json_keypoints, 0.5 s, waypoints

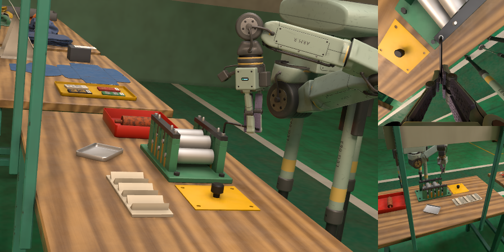R 461 208 152, -12 14 -98, -73 -68 -1, 3. Base. Camera 1220 1562 474, -39 -90 -22, -92 37 13
{"arm": {"points": [475.1, 190.9, 269.6, 469.8, 216.1, 151.8, 452.6, 200.1, 151.5]}, "base": [0.0, 0.0, 0.000]}

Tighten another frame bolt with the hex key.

{"arm": {"points": [489.5, 201.0, 269.7, 493.5, 225.9, 152.0, 474.8, 218.8, 151.6]}, "base": [0.1, 0.2, 0.000]}
